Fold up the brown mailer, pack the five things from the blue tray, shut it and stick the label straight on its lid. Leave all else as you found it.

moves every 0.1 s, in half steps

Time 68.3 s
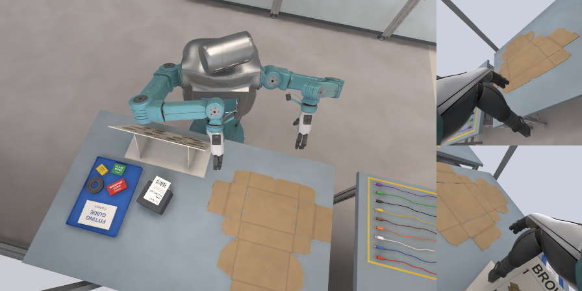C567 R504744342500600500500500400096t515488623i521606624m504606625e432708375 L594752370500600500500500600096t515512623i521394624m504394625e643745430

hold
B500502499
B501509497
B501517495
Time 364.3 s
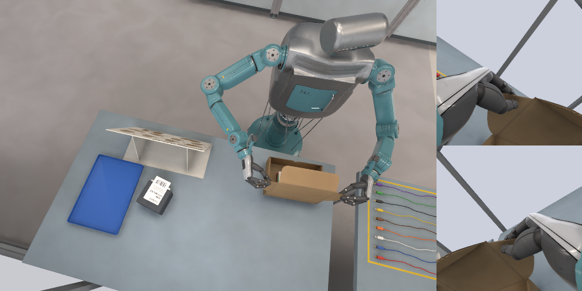C567 R555748313585518451450500414000t515539624i521550625m504552624e498742424 L632748299403517482482500598001t515463624i522448626m504446625e715768386

Lt503476490i498516492m501509496
Lt503473487i498518490m501510495
Lt504473487i498519491m501510495
L500500500
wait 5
R498502502
hold
hold
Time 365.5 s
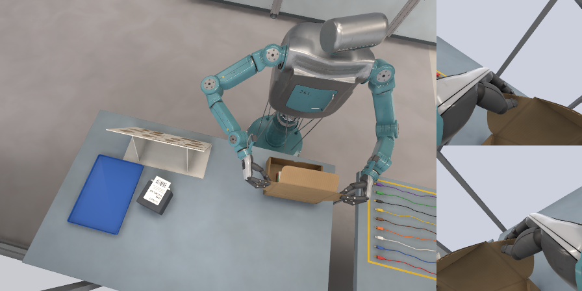C567 R555748313585517451450500414000t515539624i521550625m504552624e498742424 L632748300403517482482500598000t515460623i521449625m505447625e715768386

hold
R507502507500514500500 L498500510500486500500
R511502517500532500500 L496500520500468500500
R514502523500542500500 L495500525500458500500e416570550
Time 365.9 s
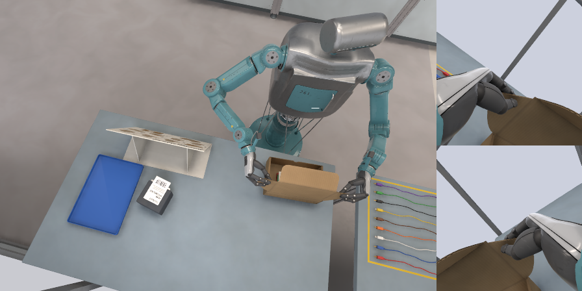C567 R556748315577518439438500422000t515539624i521550625m504553624e501750427 L632748302407518469468501595000t515460623i521449625m505447625e709774390

R518502524500548500500 L490502527502452500500e397564553
R524502523498550500500 L486502530502450500500e387554552
R530502522498550498500 L479502532500450500500e395538546
R539502518498548498500e596570469 L469502530500450500500e404522531
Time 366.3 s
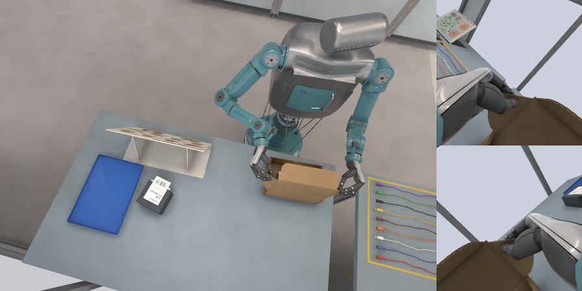C567 R558748319550518415414500449000t515540623i521551626m504553625e515769427 L631748307424518438437501578000t515459623i521448625m506446625e689785400

R550502516500548498500e606560458 L459502530500452502500e412508519
R560506518500546500500e617552457 L452504537500456502500e420500510
R564512527500540500500e612542470 L452510547500460500500e440498506
R553528550500524498500i498478489m500493497e569536510 L471526563500476500500e497502505
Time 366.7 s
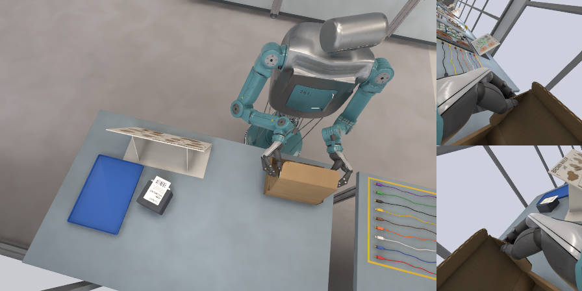C567 R565749325520517403402499480000t516540623i521553626m504553625e537780420 L625750314448517416415500553000t516460624i521447626m506447625e674786403

R541548570e522530553 L490546578e553510513
R529568575502492500500e488524579 L502566580502508500500e574516536
R521582568504486501500i497476489m501490495e470514588 L506578569504514499500e573516554
R514588550504480499500e457500583 L508582551504520499500e573512562
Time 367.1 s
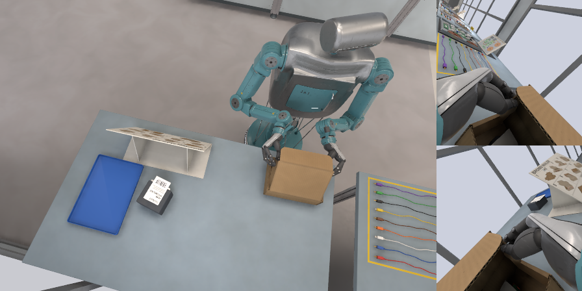C567 R569762340522516404402499478000t516540623i522553626m504554625e537785435 L628763329446517418416500555000t516460624i521447626m505447625e687789410

R506576532502478498500e450488567 L506570532502522500500e569504551
R501524506504480499500e456482524 L501518506502520500500
R497472483504484499500e471482482 L495468485502516498500
R500466482t505528487i497478490m500491495 L493462482
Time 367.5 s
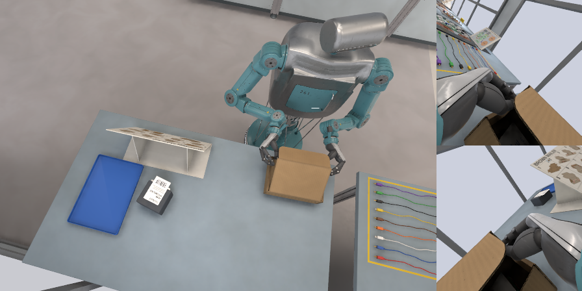C567 R568764340531516406405499469001t516537624i521553626m505553625e529782441 L628764330438517424423501563000t516463624i521448626m505447625e695788414

R503484495 L495482493
hold
hold
Rt501523491i497483493m500494497
Rt500508498i499494498m500498499
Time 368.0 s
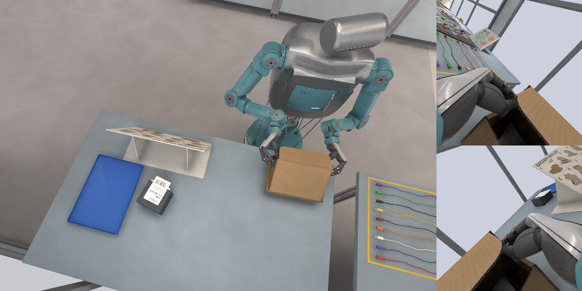C567 R568763340530517406405500469001t517537624i522553626m505553625e529782439 L628763329438517424422500563000t516463624i521448626m505448625e695788412

Rt500499500i501500500m500501500
Rt501499500i502501500
Rt500499499i500502500m500502500
R503502496502496500500t500498500m500503500
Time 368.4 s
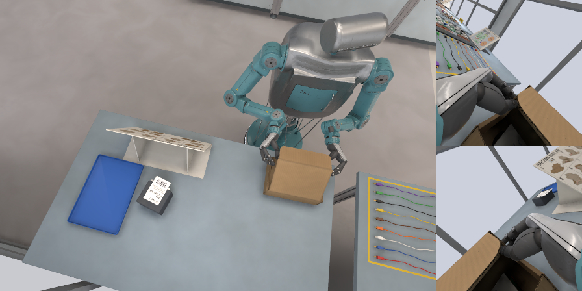C567 R568763341532517407405500467005t517535624i522556627m504555625e528781440 L628763329438517424422500563000t516463624i521448626m505448625e695788412

Rt499495499i500508500m500506500
R502500498t499490500i500514498m500513500
Rt499490500i500517498m500512500
Rt499494501i499511498 Lm499508496
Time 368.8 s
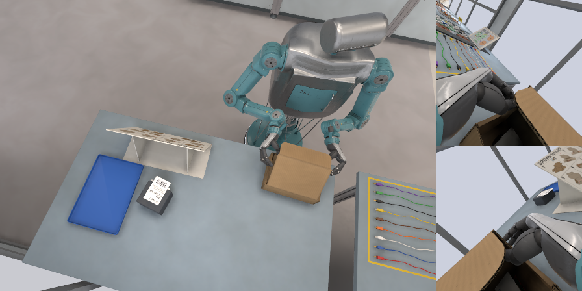C567 R569763340533517407406500466026t516526624i522569625m504566625e528781439 L628763329437517424423500564000t516462624i521449625m505449624e695788412

Ri499502500
Ri499497500
Lm501506498
Ri500498500
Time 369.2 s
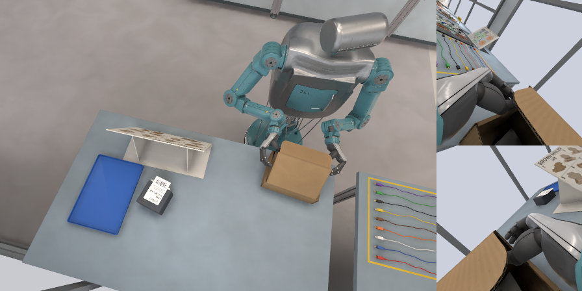C567 R569763340533517407406500466031t515523625i521570625m504569625e528781439 L628763330437517425423500564000t516462624i521449625m504449624e695788412

Rt500501499
hold
Rt499501499
hold
R499500506t500496500i500504500m500504500
R499494535500498500500t500490500i500509500m500510500
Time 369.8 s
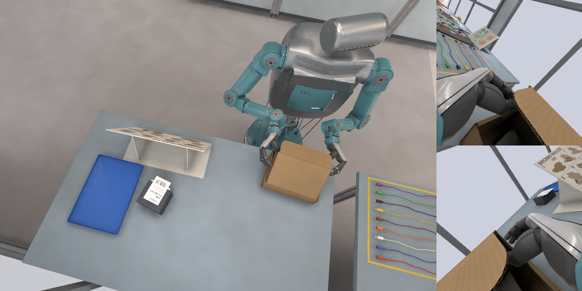C567 R569763341533517407406500466031t515524624i521570625m504570625e528781440 L628763330437517425423500564000t516462624i521449625m505449625e695788412

R492490562500492500500t500486500i500513500m500513500
R464492558500476500500
R438492534500458500500e367392583
R433486517503448507500e369360573
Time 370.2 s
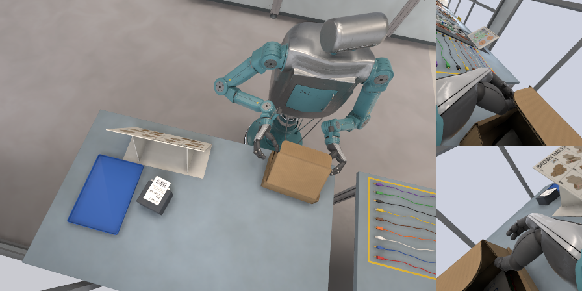C567 R562761351548518414413500451057t515510624i521583625m504583625e511770454 L628763330437517425424500564000t516462624i521449625m505449625e695788412

R443478507507450516500e394352548
R466468495513458527500e422364504
R487460483517468538500
R497456477517476546500
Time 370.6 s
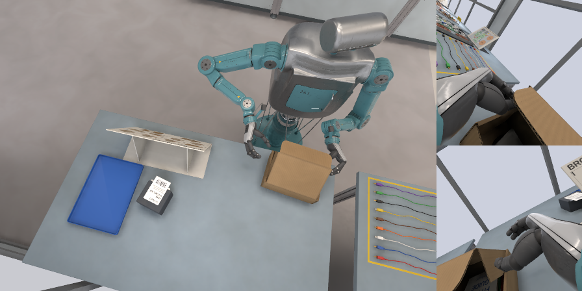C567 R555756352567535435433491426058t515510624i521583625m504583625e493741456 L628763330437517425423500564000t516462624i521449625m505449625e695788412

R501456476517480548500
R503456476519480549500
R507456475519480549500
R513456476519478549500
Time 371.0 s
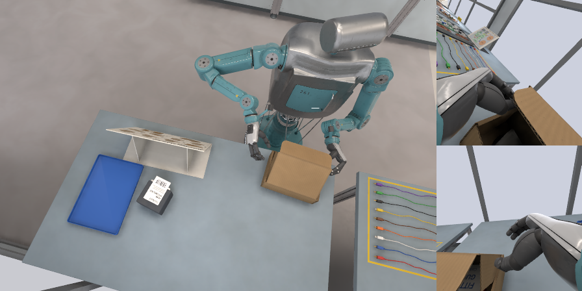C567 R555747347558565451450480416058t515510624i521583625m504583625e491733444 L628763330437517425423500564000t516462624i521449625m505449625e695788412

R521458476519478549500
R534460474517478548500
R550464474517478548500
R582476476516482542500
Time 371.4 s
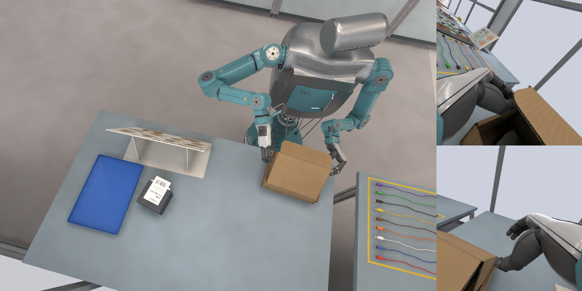C567 R562740342537587468472478407058t515510624i521583625m504583625e497734421 L628763330437517424423500564000t516462624i521449625m505449625e695788412

R615486477513486537500e583474352
R635494479510488533500e602460360
R639496479510488531500 Lt502478491i499514493m500505497
R639498481509488528500 Lt501492498i500505498m500502499
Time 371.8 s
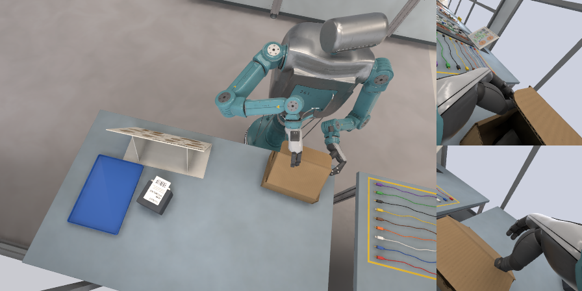C567 R587739338516596479487481403058t515510624i521583625m504583625e518727391 L628763330437517424423500564000t516462624i522449625m505449625e695788412

R636500483509488526500 Lt500501500i499499500m500499500
R617508485508490522500e616460442 Li497498500m500498500
R590522488505492515500e580456467 Lt499501499i499498500m500498500
R550542494502496509500e535468487 Lt499501499i499498500m500497500
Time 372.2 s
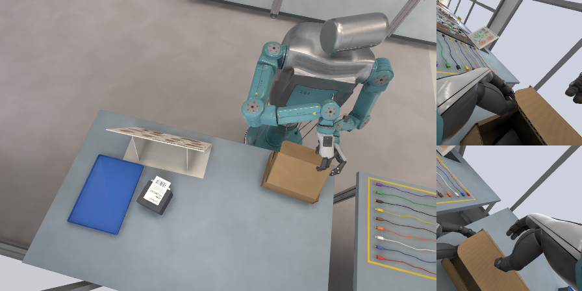C567 R611741335501599486497486401058t515510624i521583625m504583625e542719378 L628763330436517425424500565003t516465624i521447625m505447625e695788412

R517554497e502492498 Lt499505500i500492500m500493500
R502540500 Lt499512500i500486500m500487500
R500516500500498498500 L503498505i500486500m500487501
L516494530500502500500t500506500m500491501
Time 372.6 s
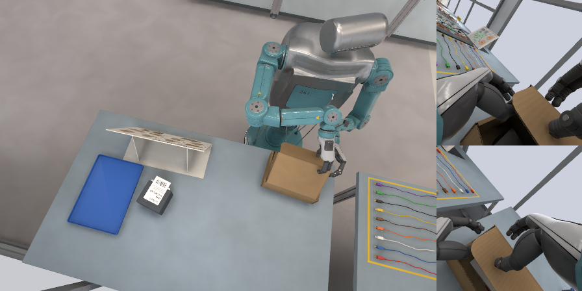C567 R614748335499599486498486401058t515510624i521583625m504583625e543718378 L628763330436517425424500565025t515475624i521434625m505435625e696788412

Rt501500501 L530492553500506500500t500499500i500499500m500498500
L549492539500524500500t500503501i500496500m500495500e604474521
R500500500t501501501 L565494509500542500500t500509500i500490500m500490500e662434496
L569494490498550498500t500514500i500485500m500485500e681396482
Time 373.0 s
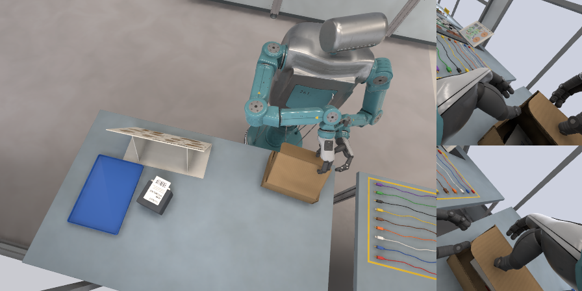C567 R613748335500599486498486401058t515510625i521583625m504583625e543718378 L637761337425518436435500576036t515479625i521428625m505428625e716782416

Rt500501500 L561496482499552494500t500517500i500483500m500483500
L544500472498552487500t500518500i500483500m500482500
L530504463498550481500t500518500i500483500m500482500
L519508455497548475500t501515499i500484499m500483500
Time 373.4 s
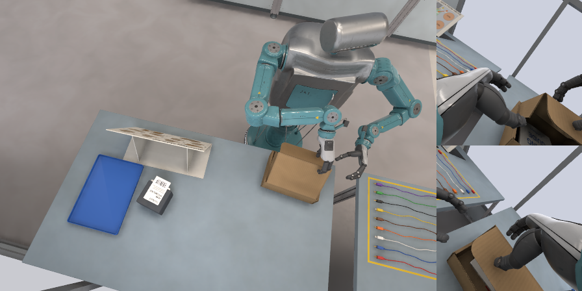C567 R614748335500599486498486401058t516510625i521583625m504583625e543718378 L646762333408524468468505595081t515501625i521405626m504405626e743756410

L512510453496544471500t500511498
L508508461495534474500i500495499
L504506470496524481500
L502506478497520485500t500502500
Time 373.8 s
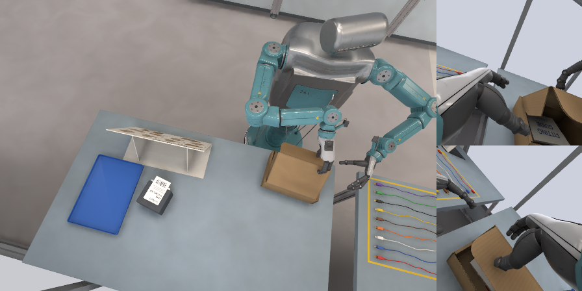C567 R614748335500599486498486401058t516510625i521583625m504583625e543718378 L648764326409539491495511599096t515511623i521395624m504394626e747740399

L500506480497518487500
Rt499501499 L500506480498518487500
L502506482498518487500
L502504480497516487500
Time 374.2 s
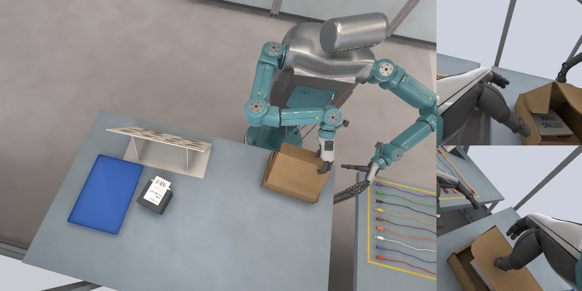C567 R614748335500599486498486401057t515511624i521583625m504583625e543718378 L649765322412547502509512599096t515513623i521395625m504394626e746728390

L502504482497516487500
L502504482498516487500
L502504480498516487500
L502508470496524481500
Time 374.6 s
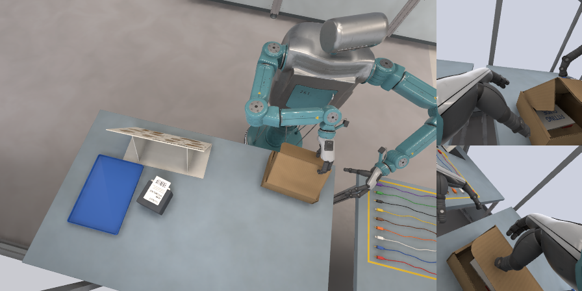C567 R614748335500599486498486401057t515511624i521583625m504583625e543718378 L649766319417554511522513597096t515512623i521395625m504394626e741715382

L503512458495536473500e433430437
Rt500500501 L504512452494542468500e418444432
L501516453495544466500e416468440
L491516453494544468500e410494441
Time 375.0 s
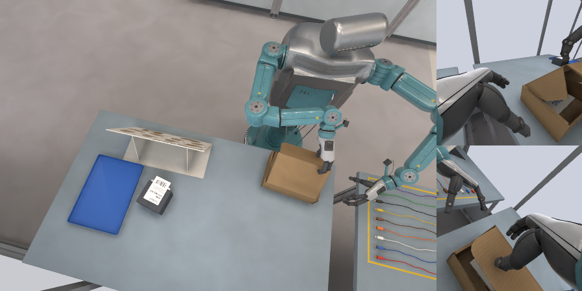C567 R614748335500599486498486401057t515511624i521583625m504583625e543718378 L651769310436571530551509586096t515512623i521395625m504394626e725704369

L478522457494542468500e408520442
L450528467495532476500e412534451
Rt500499500 L423534478497522483500e416544462
L406536491498512491500e428546473
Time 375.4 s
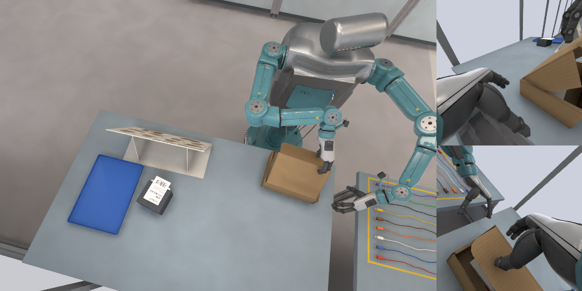C567 R614748335500599486498486401057t515511625i521583625m504583625e543718378 L642775303459581542572500570096t515512623i521395625m504394626e706710359

L402536500
L411532506
L425528509
L455522519
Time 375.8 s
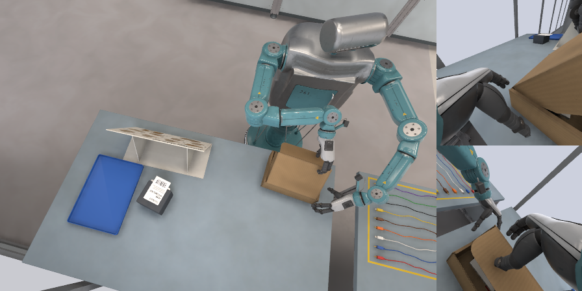C567 R614748335500599486498486401058t515510625i521583625m504583625e543718378 L623782304461582542573500569096t515512623i521395625m504394626e694717355

L485514532
L503506525
hold
hold
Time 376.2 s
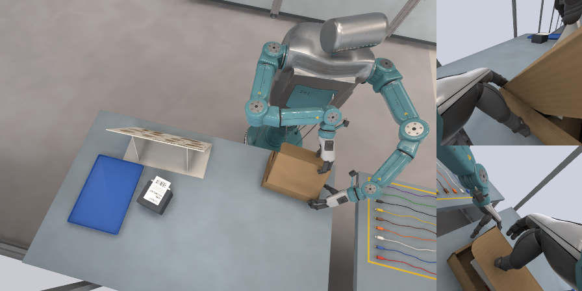C567 R614748335500599486498486401058t515510625i521583625m504583625e543718378 L621784309461582541573500569096t515512623i521395625m504394626e697715356

Rt500500499
L500502500
R502502502500508500500 L496502501500506500500
R505502507500516500500e517486495 L489500502500514500500
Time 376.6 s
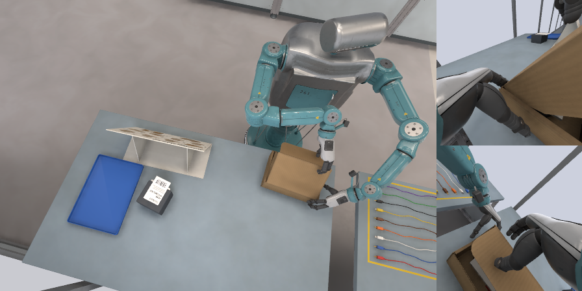C567 R614748335500599486496486401058t515510624i521583625m504583625e543718378 L621785309461582542574500568096t515512623i521395625m504394626e696716356

R507504507500520500500e522472494 L487500503500520500500
R509506508498518500500e517468495 L487500505500520500500
R504528503498512500500e509482498 L491502504500512500500
R499552496496504501500t500500501e504506499
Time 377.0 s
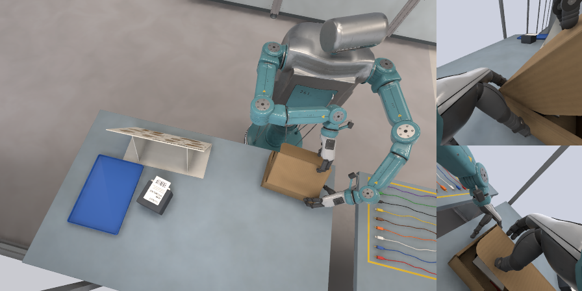C567 R615751336498599486484486402058t515510624i521583625m504583625e547713377 L619785310467582546581500558096t515512623i521395625m504394626e690719355

R496560491485502503500
R494554491473500505500
R496546497466500507500t501503500
R499542506466500507500i500498500
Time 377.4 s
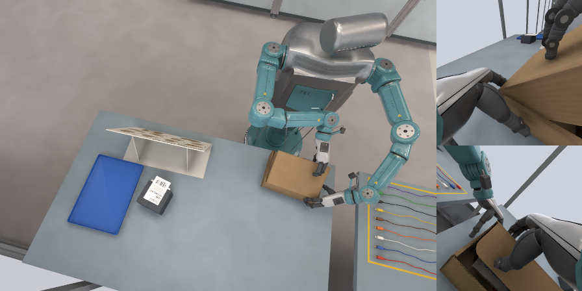C567 R614762335495595470484469406060t515508624i521583625m504583625e547718377 L619785310467582546581500558096t515512623i521395625m504394626e690719355

R502540511473498505500t500502500i500500501
R504538511481498502500
R503530507500498500500e504512501
R502524500519500498500t500502500e496504501
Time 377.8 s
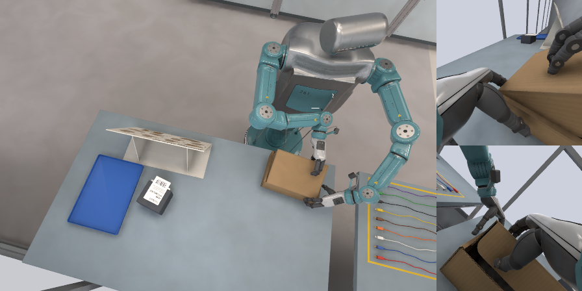C567 R615768336493591458485458411061t515508624i521585626m504583625e549723377 L619785310467582546581500558096t515512623i521395625m504394626e690719355

R501522496531500496500t500503500i500498499e489502502
R500524498538500493500t500505500m500500501e491504502
R500522498538500493500t499506500
R502518502538500493500t499506500m500499501
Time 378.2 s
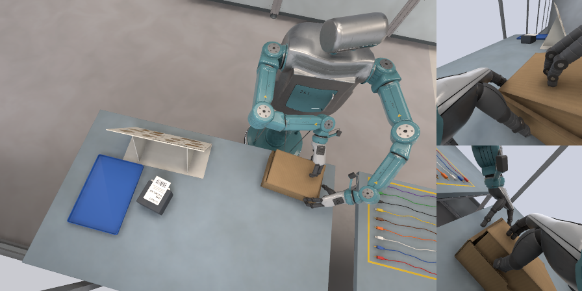C567 R615772337497598481484480403060t516508624i521583625m504584625e548723377 L619784310467582546581500558096t515512623i521395624m504394626e690719355

R502516502538500493500t499506500
R502516502538500493500 Li500498499
R502514502536500493500i500501500m500497500 Li500499500
R502512500532500492500t500501500
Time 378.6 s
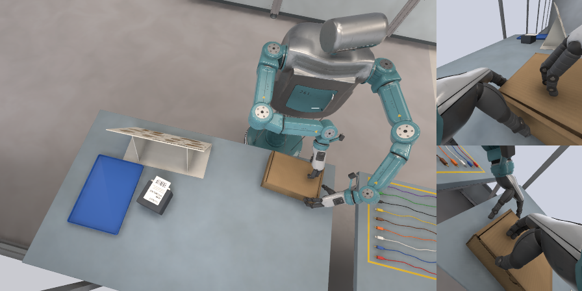C567 R616775339501600506483506402055t515513624i521583625m504585626e548724377 L619785310467582546581500558096t515513623i521395625m504394626e690719355

R500508500521500496500t500498500m500497500
Rt500497500m500497500
hold
hold
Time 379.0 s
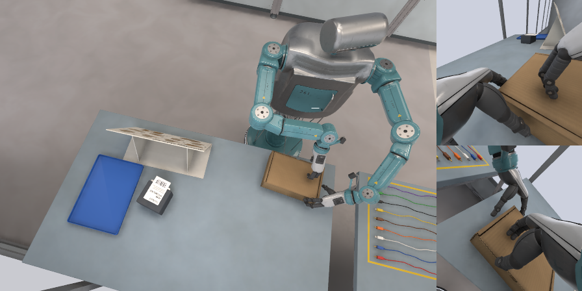C567 R616776339503599515483515403056t515512624i521584625m504583625e548725377 L619785310467582546581500558096t515513623i521394624m504394626e690719355

Ri500499501m499500500
Rm500502500
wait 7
Ri501499500
hold
hold
hold
hold
hold
Ri500499499
hold
hold
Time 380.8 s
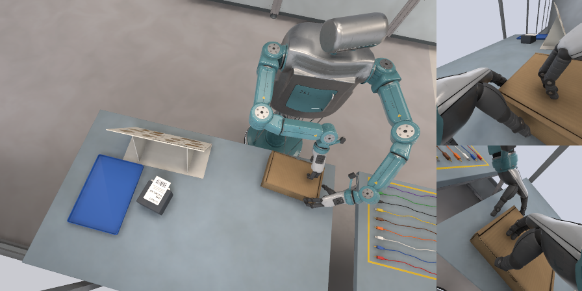C567 R616776339503599515483515403057t515511624i521583625m504583625e548725377 L619785310467582546581500558096t515513623i521394624m504394626e690719355

hold
Ri500501501
hold
hold
hold
Ri500501500
hold
hold
hold
hold
hold
hold
Ri500502500
hold
hold
R500504500
hold
hold
hold
hold
hold
hold
hold
hold
Ri500502500
hold
Ri500503500
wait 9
Ri500503501
hold
hold
hold
hold
hold
Ri501503499
hold
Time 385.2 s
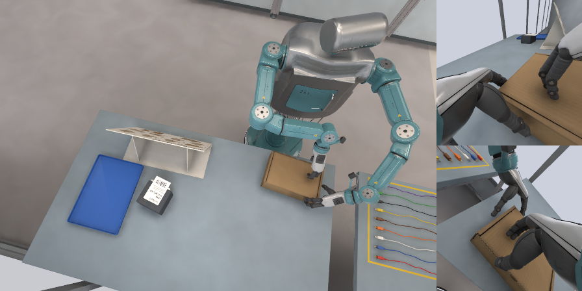C567 R616776339503599515483515403057t515511624i521583626m504583625e548725377 L619785310467582546581500558096t515513623i521394624m504394626e690719355

hold
hold
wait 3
R487470505500498500500t501504500i500496500m500496500 L513464486t500491501i500508501m500504499
R469440514498494500500t501505500i500495500m500495500 L528426475t500485501i500514501m500509499
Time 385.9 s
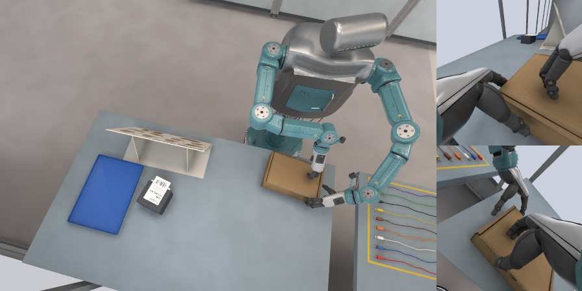C567 R615774340502599515484516403056t515511624i521584625m504582625e547724377 L620782309467582547581500558096t515510623i521397625m504395625e691718355

R432442533494486499500m500495500e418466524 L550400477498500500500t500485501i500514501m500512500
R395470552492480500500t500504500i500495500m500495500e378480547 L571398490496500501500t500487500i500512500m500513500
R377484561490478500500t500504500i500495500m500496500e361492570 L597414505482500509500t500487500i500512500m500513500
R375488562490476500500t499500500i500499500m500499500e363498590 L612438519467498514500t500487500i500511500m500512500
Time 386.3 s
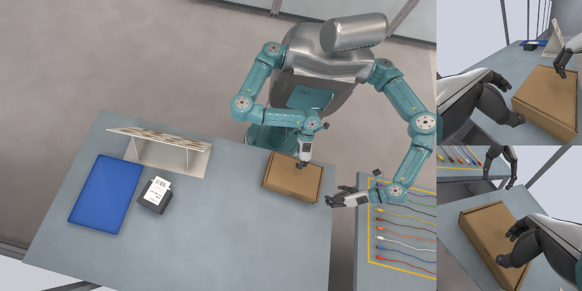C567 R595765348502600509496509400044t515517624i521576625m504576625e524719386 L634762306465584541581506558063t515491624i521415626m505411625e704705359

R375488560492476500500t500506499i500496500m500498500e365496613 L621458529458496518500t500488500i500512500m500512500
R377488561492476500500t500501500i500499500m500499500e377496632 L619474535453496521500t500490500i500512500m500512500
R386490556492478500500t500504500i500497500m500498500e400494639 L617484538451498521500t500492500i500506500m500512500
R404492548492482500500t500499500i500501500m499500500 L617484536451498521500t500498500i500504500m500505500
